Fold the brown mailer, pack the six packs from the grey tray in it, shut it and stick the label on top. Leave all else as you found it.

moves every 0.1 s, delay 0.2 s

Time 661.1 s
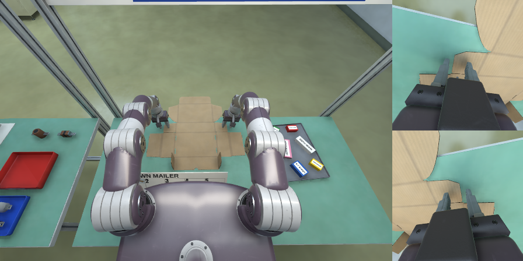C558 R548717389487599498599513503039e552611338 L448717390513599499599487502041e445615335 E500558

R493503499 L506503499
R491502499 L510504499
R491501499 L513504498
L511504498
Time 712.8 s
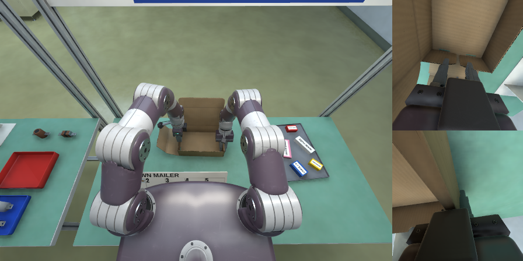C558 R538714346500592461600499498013e540599337 L475702363500600500498500400043e467585327 E500558

R501498498498500502504
R501499498
R501500498
R501503498
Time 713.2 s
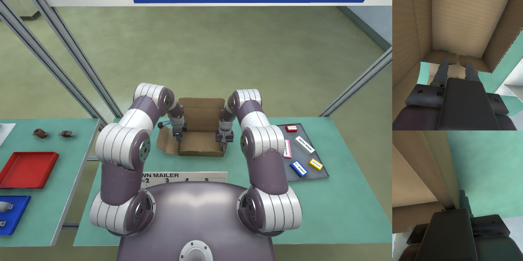C558 R538715346500592461600499497013e540600337 L475702363500600500498500400043e467585327 E500558

R501505498498499501507
R501506498
R501506498498499500509
R501507498
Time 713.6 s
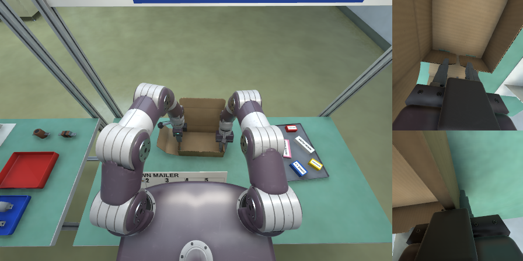C558 R538716346499592461600500497013e540601338 L475702363500600500498500400043e467585327 E500558

R501509498
R501511498
R501511497
R501511496
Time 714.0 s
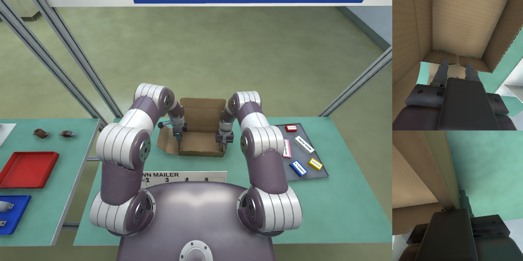C558 R538717347499593462600501498015e541602339 L475702364500600500498500400043e467586328 E500558

hold
hold
R501508495 L499504499
R501505495 L499498499499500500503
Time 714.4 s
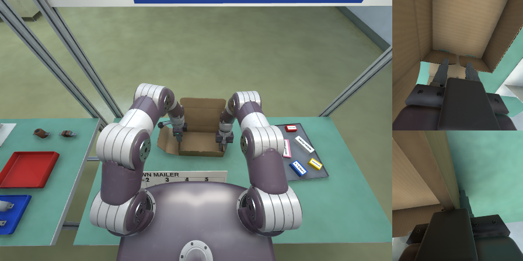C558 R538718348499594465600500498014e541602339 L475702364500600500498500400043e467586328 E500558

R501504495 L498487498499497500503
R500502495 L496476496500493500491
L491470494500487500500
L485470492500480500481
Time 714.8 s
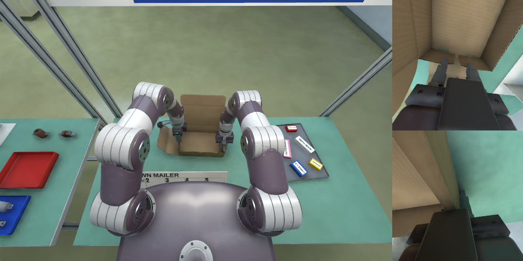C558 R538718347499594465600500498014e541601337 L475699363500600499500499400047e467583326 E500558

L477476492500471500500
L470485494499465500489
L467490495499462501500
L465492496499461501488
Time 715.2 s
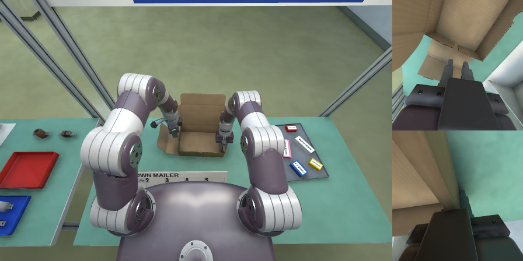C558 R538717347499593463600500498014e540601338 L468687360500600500530500405024e462572322 E500558

L464494497500461501500
L463497498499461500500
L461507499498462495500
L461520500497464491500
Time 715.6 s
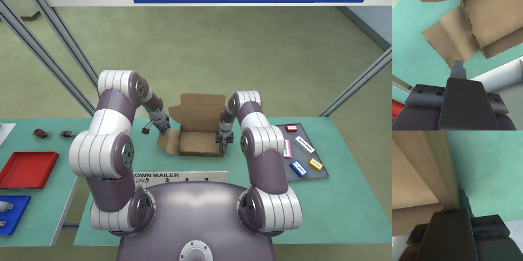C558 R538717347499593463600500498014e541601338 L453684358501600500577499437000e452568320 E500558

L473531501497471489500
L489537501498479490500
R501503496 L505538500499487492500
L514532499499492494500
